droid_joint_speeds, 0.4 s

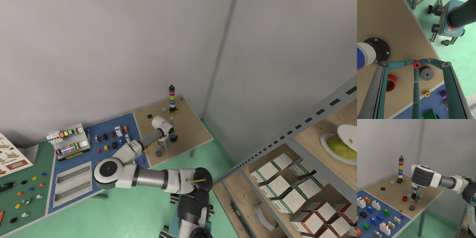R joints 119 -19 102 138 73 77 0, 336 -419 45, -9 12 -99, 40 91 8, 16, tips 0 -14 198, 13 7 199, -13 7 199. Torso joints 234. Base. Head -74 53. Camera 131 -77 948, 17 -58 -80, -96 -28 0

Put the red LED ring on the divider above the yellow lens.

[0.35, -0.07, -0.36, -0.26, -0.65, 0.24, -0.11, 0.99, 0.000, 0.000, 0.000, 0.000, 0.000, 0.000, 0.000, 0.000, 0.000, -0.001, 0.000, 0.000, 0.000, 0.00, 0.00]
